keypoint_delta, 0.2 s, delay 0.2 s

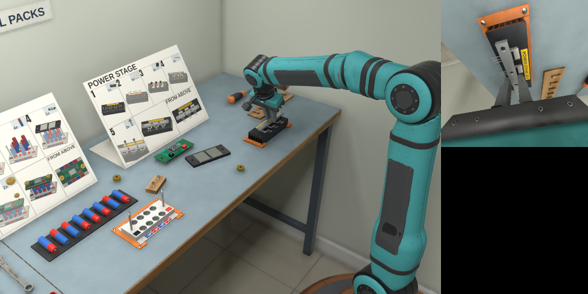R 176 780 1379, 24 92 31, -78 0 62, 15. Camera 850, 0 55 84, 100 1 0

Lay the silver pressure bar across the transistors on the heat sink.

R500508500495501504506501495
